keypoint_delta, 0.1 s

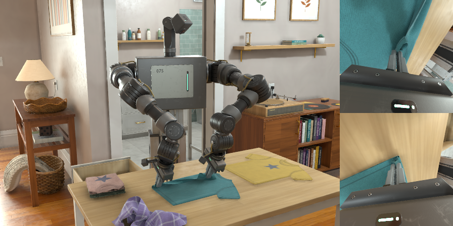R -58 615 1446, -22 88 43, -40 -48 78, 3. L 164 604 1512, -22 88 43, -40 -48 78, 4. Base. Camera 1445, 0 21 98, 100 1 0

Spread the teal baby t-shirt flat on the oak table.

R502505497495497506499500499 L504514494496496505500501498 B500500500
